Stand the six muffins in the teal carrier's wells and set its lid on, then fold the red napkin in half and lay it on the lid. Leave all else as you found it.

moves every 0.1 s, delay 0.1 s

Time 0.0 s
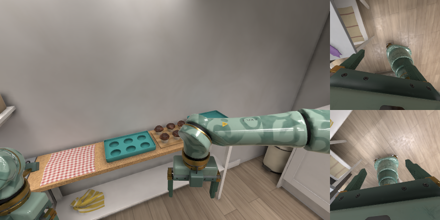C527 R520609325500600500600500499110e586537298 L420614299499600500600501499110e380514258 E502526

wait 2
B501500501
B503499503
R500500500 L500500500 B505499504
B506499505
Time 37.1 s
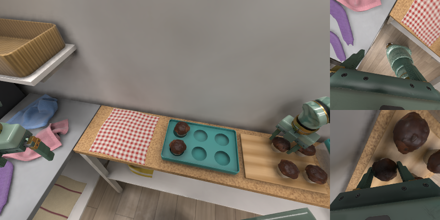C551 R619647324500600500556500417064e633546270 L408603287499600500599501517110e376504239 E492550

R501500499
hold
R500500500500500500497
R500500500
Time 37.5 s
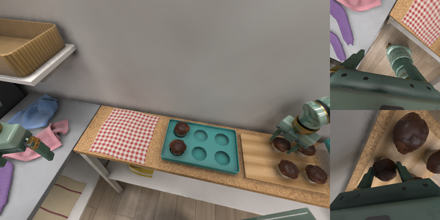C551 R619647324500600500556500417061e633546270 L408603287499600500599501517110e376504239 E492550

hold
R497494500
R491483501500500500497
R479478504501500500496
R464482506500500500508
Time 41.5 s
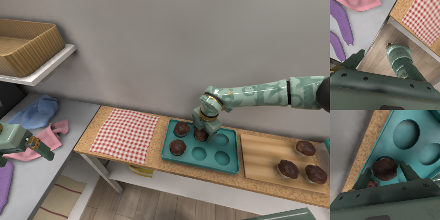C551 R540649337500600500556500417080e595557307 L408603287499600500599501517110e376504239 E492550

R501472499
R509465494
R520466488
R533478481
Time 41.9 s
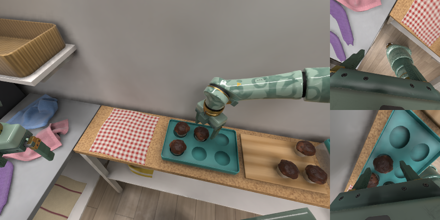C551 R545635335500600500556500417080e603548305 L408603287500600500599500517110e376504239 E492550

R543492476
R546499474
R547501474
R546501474
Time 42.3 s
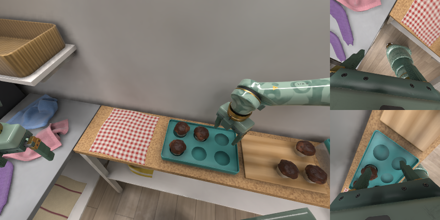C551 R567633323500600500556501417080e620545291 L408603287500600500599500517110e376504239 E492550

R546500474
R546500474
R546500474
R546500474
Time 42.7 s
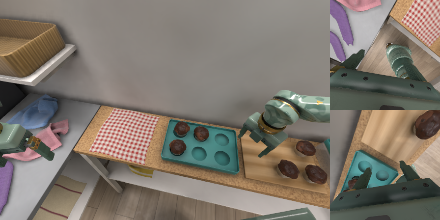C551 R585634313500600500556500417080e633543271 L408603287500600500599500517110e376504239 E492550

R546500474
R546500474
R545500475
R538500479
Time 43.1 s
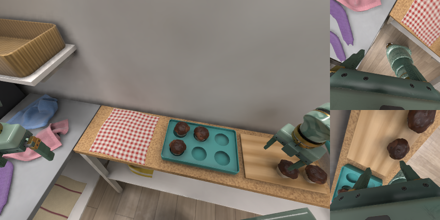C551 R606634302500600500556500417080e640542249 L408603287500600500599500517110e376504239 E492550

R528500484e501500470
R517500491
R507500497
hold
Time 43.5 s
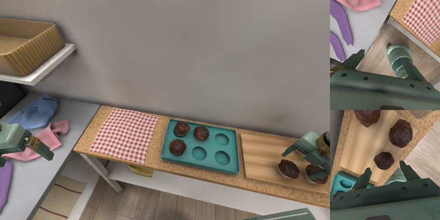C551 R614633298500600500556500417080e640541241 L408603287499600500599501517110e376503239 E492550

hold
R499508502
R498516504
R498521503
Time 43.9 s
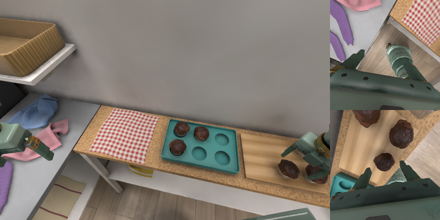C551 R614637299500600500556500417080e640542244 L408603287499600500599501517110e376503239 E492550

R499523501500500500497
R500521500
R500517500
R500509500
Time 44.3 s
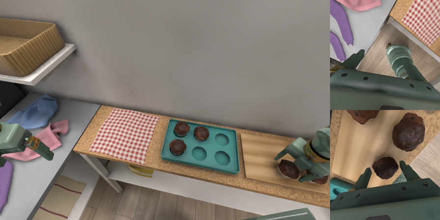C551 R614646299500600500556500417080e639543251 L408603287499600500599501517110e376503239 E492550

hold
R500499500501500500497
hold
R500500500500500500497
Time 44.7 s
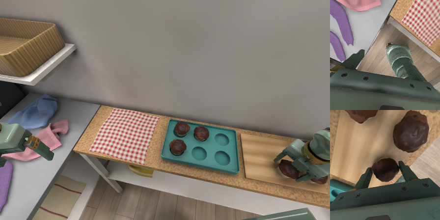C551 R614647299500600500556500417074e639543252 L408603287499600500599501517110e376503239 E492550

hold
R500500500500500500497
hold
R500499499500500500497
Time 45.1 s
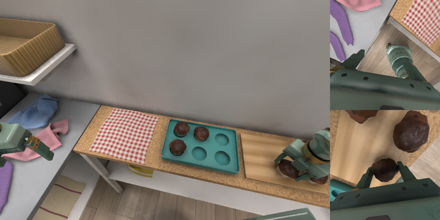C551 R614647299500600500556500417068e639543252 L408603287499600500599501517110e376503239 E492550

hold
hold
R500500500500500500497
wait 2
R494488501500500500497
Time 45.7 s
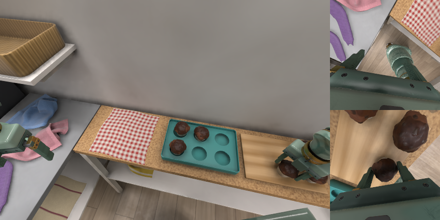C551 R614647299500600500556500417064e639543252 L408603287499600500599501517110e376503239 E492550

R486478503500500500496
R471479506500500500508
R458485510500500500508
R451492512
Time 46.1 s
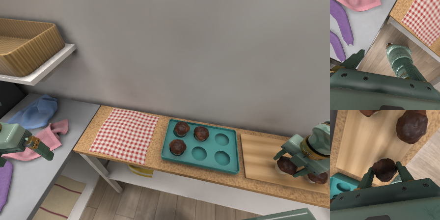C551 R604639301500600500556500417062e639543255 L408603287499600500599501517110e376503239 E492550

R449497512
R449499512
R450500511500500501508
R450499511e477506544
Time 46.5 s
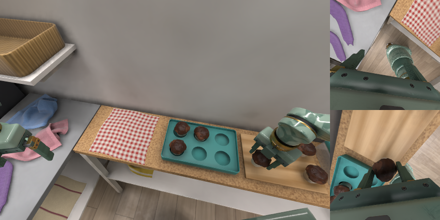C551 R582638306501600500556500417061e632546273 L408603287499600500599501517110e376503239 E492550

R450499511e473505544
R450499512
R450500512500500500508
R449499512
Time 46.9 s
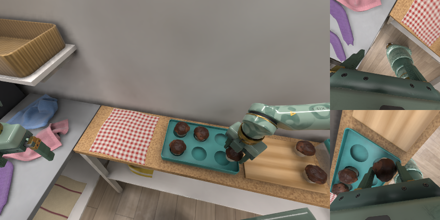C551 R557639312501600500556499417059e618550293 L408603287499600500599501517110e376504239 E492550

R451499511
R459499509
R469499507
R482499504501500501508
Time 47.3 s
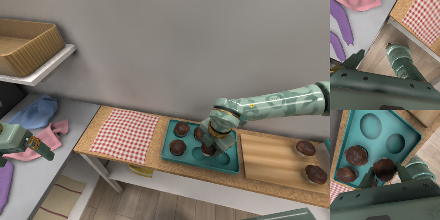C551 R540638315501600500556499417059e603553304 L408603287499600500599501517110e376504239 E492550

R493499501
hold
hold
hold
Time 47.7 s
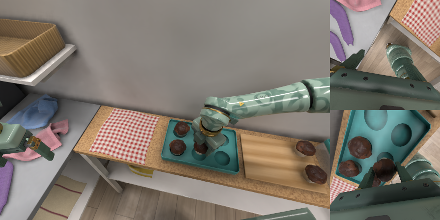C551 R536638316500600501556500417058e601553304 L408603287499600500599501517110e376504239 E492550

R502511500
R503521499
R502523499
R501521500500500500522
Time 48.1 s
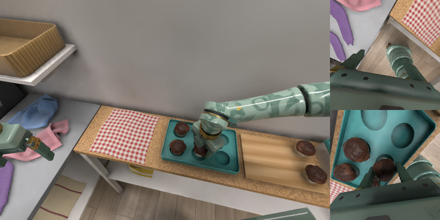C551 R537647316500600500556500417058e600557304 L408603287499600500599501517110e376504239 E492550

R501513500
hold
R500500499
hold
hold
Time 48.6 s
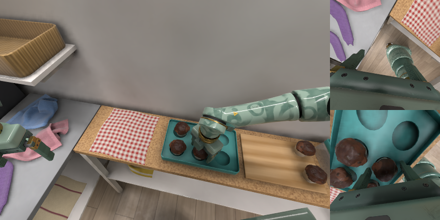C551 R537649316500600500556500417080e600559304 L408603287499600500599501517110e376504239 E492550

hold
R500486499
R503473500
R513466500
R526466500
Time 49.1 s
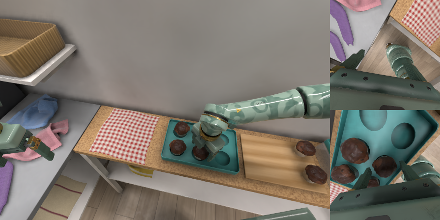C551 R538642316500600500556500417080e604553303 L408603287499600500599501517110e376504239 E492550

R539478500
R548491501
R551498501
R552500501
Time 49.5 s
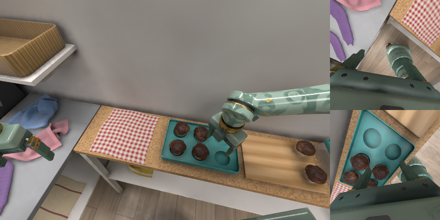C551 R556633316500600500556501417080e620547291 L408603287500600500599500517110e376504239 E492550

R551500501
R551500501
R552500501
R552500501
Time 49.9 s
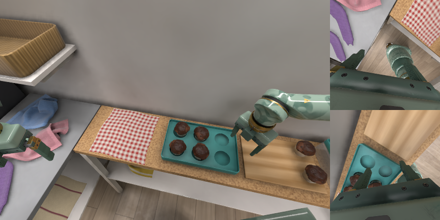C551 R579634317499600500556500417080e631545276 L408603287500600500599500517110e376504239 E492550

R551499501
R551499501
R551500500
R551500500
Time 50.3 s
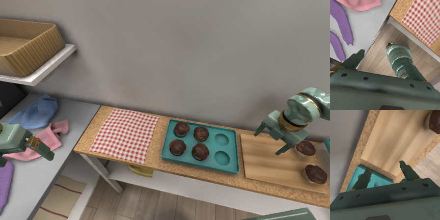C551 R605633318499600500556500417080e636543263 L408603287500600500599500517110e376504239 E492550

R551500501
R551500502
R551500501
R549500500
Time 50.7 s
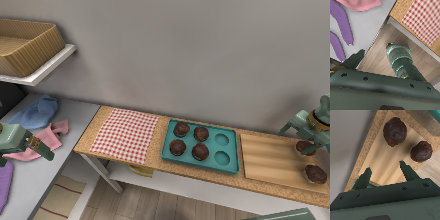C551 R625634319499600500556500417080e638542257 L408603287499600500599501517110e376504239 E492550

R540499501
R529499501
R516500500
R506500500
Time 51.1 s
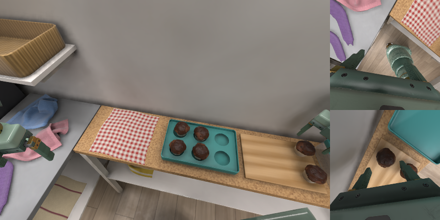C551 R641634320500600500556500417080e638542257 L408603287499600500599501517110e376504239 E492550

hold
hold
hold
hold
R500508500
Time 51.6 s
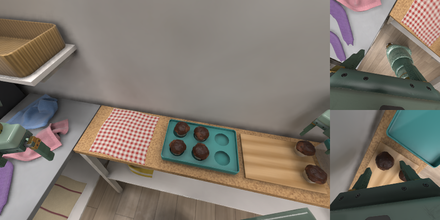C551 R642634320500600500556500417080e638542257 L408603287499600500599501517110e376504239 E492550

R499517500
R499522500
R500522500500500500497
R500520499
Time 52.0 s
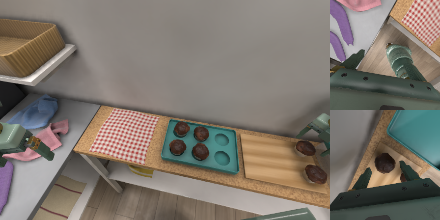C551 R641641320500600500556500417080e637544262 L408603287499600500599501517110e376504239 E492550

R499517499501500500497
R500509500
R500502500500500500497
hold
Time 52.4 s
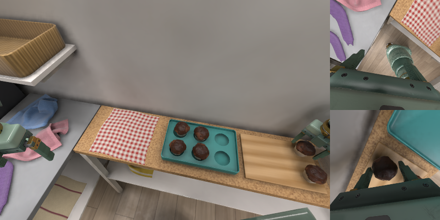C551 R641647320500600500556500417071e636546264 L408603287499600500599501517110e376504239 E492550

R500500499500500500497
hold
R500499500500500500497
R500499500
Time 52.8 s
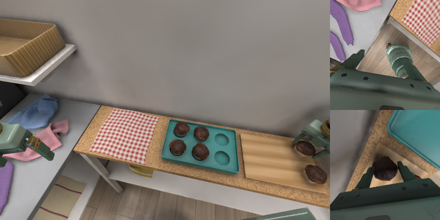C551 R641647320500600500556500417065e636546264 L408603287499600500599501517110e376504239 E492550

R500499500500500500497
hold
R499498500500500500497
R495489501
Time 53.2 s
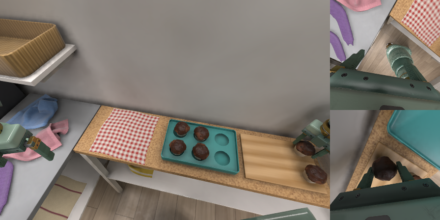C551 R641647320500600500556500417062e636546264 L408603287499600500599501517110e376504239 E492550

R487479502
R471479504
R458485507500500500497
R452492509500500500496
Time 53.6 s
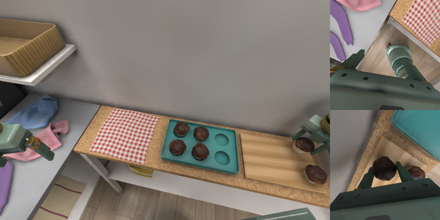C551 R632640321500600500556500417060e637544262 L408603287499600500599501517110e376504240 E492550

R450497509500500500508
R449499509500500500508
R449499509
R449500508e489501526
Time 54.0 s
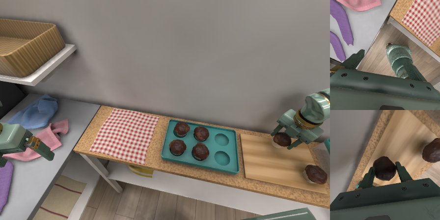C551 R610639325501600500555500417057e634546270 L408603287499600500599501517110e376504239 E492550

R449500508500499501508e487502527
R450499509
R449499508
R450499509
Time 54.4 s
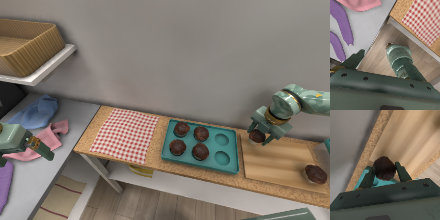C551 R587639328500600500556500417056e626548282 L408603287499600500599501517110e376504239 E492550

R451499509500500500508
R459499507
R468499505
R482500503
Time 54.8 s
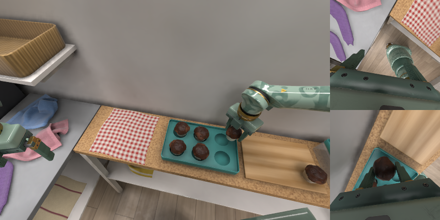C551 R567638332500600500556500417055e617550293 L408603287499600500599501517110e376504239 E492550

R493500501500500501508
hold
hold
hold
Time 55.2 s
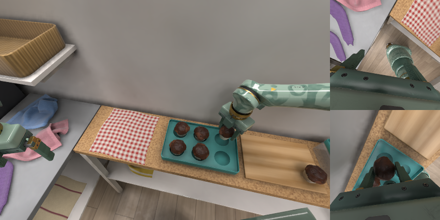C551 R564639332500600500556500417054e616551294 L408603287499600500599501517110e376504239 E492550

R498510500
R496521500
R497523500500500500508
R500521500500500500526
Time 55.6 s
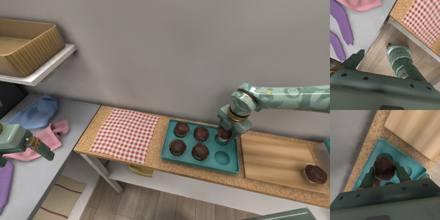C551 R563646332500600500556500417054e613554295 L408603287499600500599501517110e376504239 E492550

R500512500
R500503499
hold
hold
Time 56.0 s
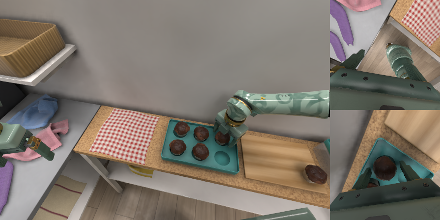C551 R563649332500600500556500417080e613556296 L408603287499600500599501517110e376504239 E492550

hold
R500486500
R501472499
R508465495
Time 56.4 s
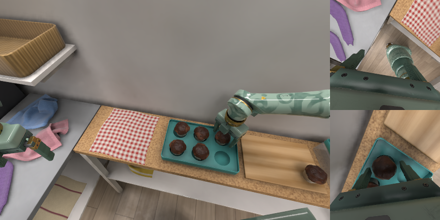C551 R563643332500600500556500417080e615553295 L408603287499600500599501517110e376504239 E492550

R517465491
R530478484
R541493478
R546500475
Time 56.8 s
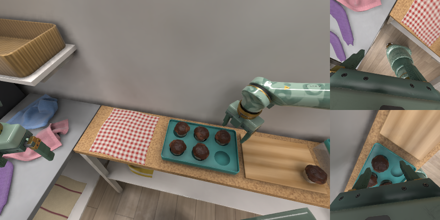C551 R573633327499600500556500417080e626547284 L408603287500600500599500517110e376504239 E492550

R548501474500500499500
R547500475
R546500475
R547500475
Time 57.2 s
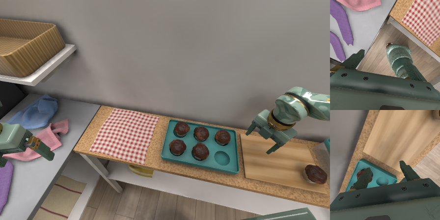C551 R597634315500600500556500417080e636544265 L408603287500600500599500517110e376504239 E492550

R547500475
R547500475
R546500475e505494463
R546499476e504496464
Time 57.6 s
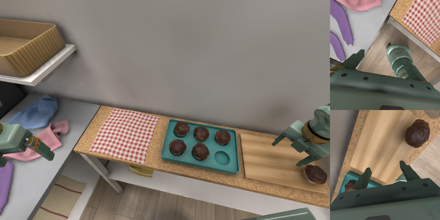C551 R618633305500600500556500417080e640540247 L408603287499600500599500517110e376504239 E492550

R545499477e502497466
R538500480
R529501484
R517500491
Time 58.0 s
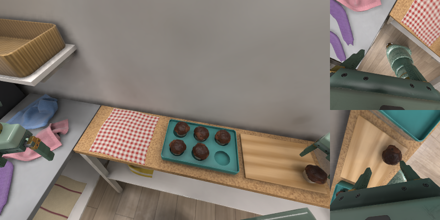C551 R633634297500600500556500417080e640539236 L408603287499600500599501517110e376504240 E492550

R507499497
hold
hold
hold
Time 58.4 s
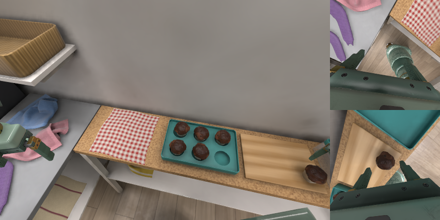C551 R636633295500600500556500417080e640539235 L408603287499600500599501517110e376504239 E492550

R500509499
R501518498
R501521498
R501522499500500500497
